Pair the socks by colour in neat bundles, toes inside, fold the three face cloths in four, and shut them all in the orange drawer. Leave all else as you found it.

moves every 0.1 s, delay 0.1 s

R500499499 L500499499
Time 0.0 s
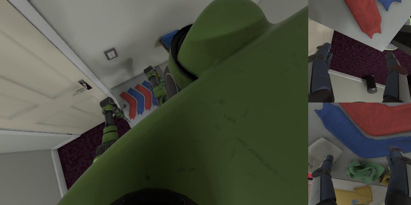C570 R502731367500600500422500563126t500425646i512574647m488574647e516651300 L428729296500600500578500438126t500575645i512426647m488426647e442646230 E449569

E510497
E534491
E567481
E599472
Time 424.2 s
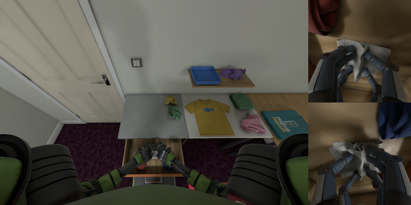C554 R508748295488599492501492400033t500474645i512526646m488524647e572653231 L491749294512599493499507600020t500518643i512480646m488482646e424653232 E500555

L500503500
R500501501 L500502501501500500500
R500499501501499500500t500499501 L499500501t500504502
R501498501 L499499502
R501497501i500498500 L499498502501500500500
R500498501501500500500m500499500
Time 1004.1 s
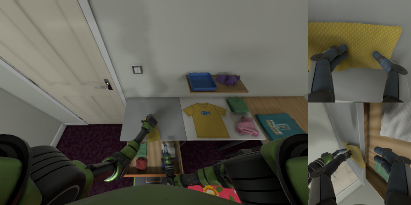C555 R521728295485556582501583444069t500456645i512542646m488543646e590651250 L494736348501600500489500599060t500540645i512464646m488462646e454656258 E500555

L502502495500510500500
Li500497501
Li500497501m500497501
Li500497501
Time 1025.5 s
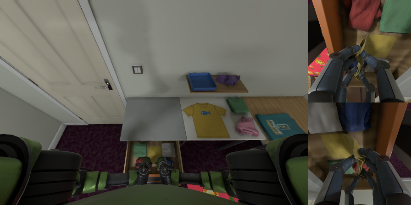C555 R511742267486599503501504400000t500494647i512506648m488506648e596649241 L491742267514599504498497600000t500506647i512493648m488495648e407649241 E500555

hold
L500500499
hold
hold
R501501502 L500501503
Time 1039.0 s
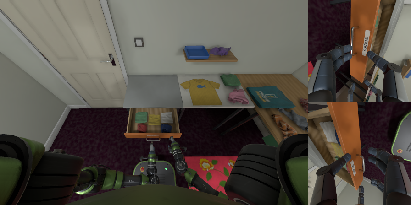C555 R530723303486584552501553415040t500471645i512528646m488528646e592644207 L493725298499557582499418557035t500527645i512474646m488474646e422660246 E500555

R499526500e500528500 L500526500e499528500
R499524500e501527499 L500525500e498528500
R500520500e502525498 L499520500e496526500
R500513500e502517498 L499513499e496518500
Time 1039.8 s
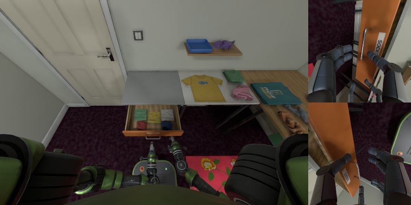C555 R533719304486584552501553415040t500471645i512528646m488528646e594641205 L496721298499557582500418557035t500527645i512474646m488474646e424658248 E500555

L501501503
L501503507
L501504511
L502506514
L502507517
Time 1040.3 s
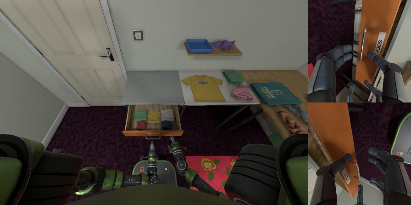C555 R533719304486584552501553415040t500471645i512528646m488528646e594641205 L496722301499557582500418557035t500527645i512474646m488474646e425658246 E500555

L503508519
L503508520
L503508520
L502508519
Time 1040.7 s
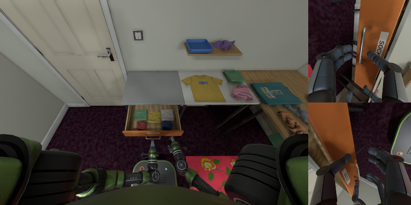C555 R533719304486584552501553415040t500471645i512528646m488528646e594641205 L497724307499557582500418557035t500527645i512474646m488474646e428658244 E500555

L501508517
L500507514
L500506511
L500504507
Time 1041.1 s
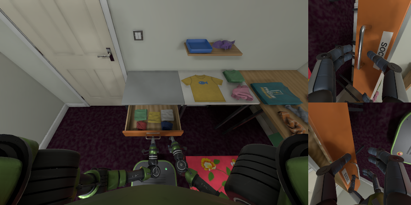C555 R533719304486584552501553415040t500471645i512528646m488528646e594641205 L498727312499557582500418557035t500527645i512474646m488474646e430659243 E500555

hold
hold
hold
hold
Lt500496500i500504500m500505500
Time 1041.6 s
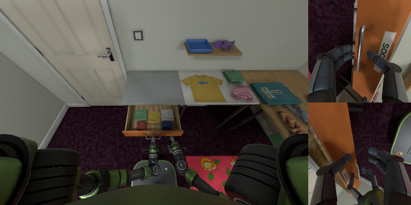C555 R533719304486584552501553415040t500471645i512528646m488528646e594641205 L498728314499557582500418557035t500527645i512474646m488474646e431659243 E500555

hold
Lt500496500i500504500
Lt500496500i500504500m500505500
Lt500496500i500504500m500505500
Lt500496500i500504500
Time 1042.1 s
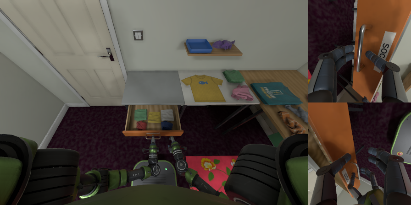C555 R533719304486584552501553415040t500471645i512528646m488528646e594641205 L498728314499557582500418557026t500522645i512478646m488479646e431659243 E500555

Lt500496500i500504500m500505500
Lt500496500i500504500m500505500
Lt500496500i500504500
Lt500496500i500504500m500505500
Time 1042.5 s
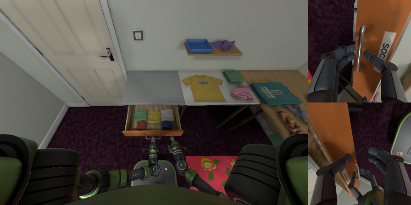C555 R533719304486584552501553415040t500471645i512528646m488528646e594641205 L498728314499557582500418557015t500517645i512483646m488486646e431659243 E500555

Lt500496500i500504500m500505500
Lt500496500i500504500m500505500
Lt500496500i500504500m500505500
Lt500496500i500504500m500500499
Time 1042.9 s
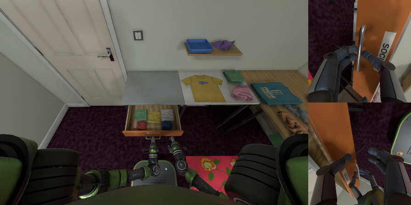C555 R533719304486584552501553415040t500471645i512528646m488528646e594641205 L498728314499557582500418557007t500513645i512488646m488489647e431659243 E500555

Lt500501500i500504500m500499499
Lt500499500i500501500m500503499
Lt500488494i500508496m500512495
Lt500477487i500516491m500521491
Lt500470481i500523488m500525487
Lt500472483i500521489
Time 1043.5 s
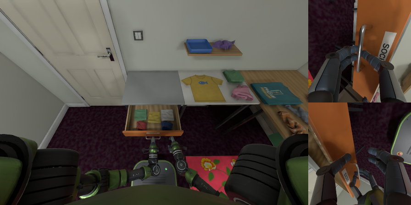C555 R533719304486584552501553415040t500471645i512528646m488528646e594641205 L498728314499557582500418557001t500510644i512491646m488492646e431659243 E500555

Lm500523488
Lt500477486
Lt500483490i500517491m500519490
hold
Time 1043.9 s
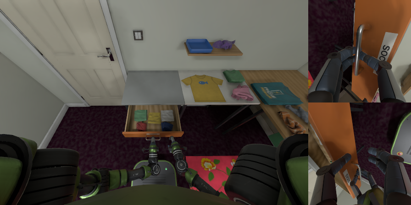C555 R533716303486584552501553415040t500471645i512528646m488528646e595638205 L498725313499557582499418557000t500502641i512496644m488497644e432656241 E500555

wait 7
Lt500482489i500518490m500520489
hold
hold
L500497498
L501498500500501500500
L501498503
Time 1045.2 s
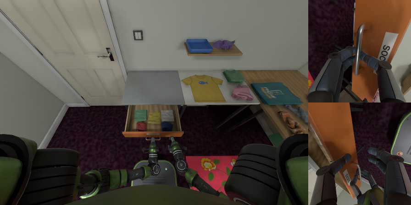C555 R533717303486584552501553415040t500471645i512528646m488528646e595638205 L498726313499557582499418557000t500502641i512497644m488498645e432656242 E500555

L500498505
L500498507499500499500t500481487i500516491
L500499508
L500500509t500482488i500516491
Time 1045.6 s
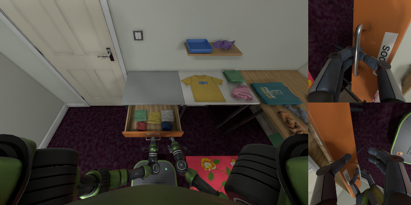C555 R533719304486584552501553415040t500471645i512528646m488528646e594641205 L498728316500558582500418558000t500499640i512498643m488499644e432659242 E500555

L500500509t500483489
L500500508
L500500500t500484490i500515492m500517490
Lt500487493i500512494m500515493
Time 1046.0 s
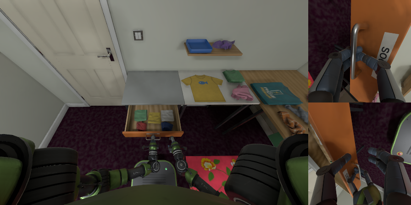C555 R533719304486584553501553415040t500471645i512528646m488528646e594641205 L498729318500558581500419558000t500498639i512498643m488499644e432659242 E500555

L500500499t500489494i500511495m500513493
Lt500488493i500511494m500514493
Lt500487492i500512494
Lt500488492
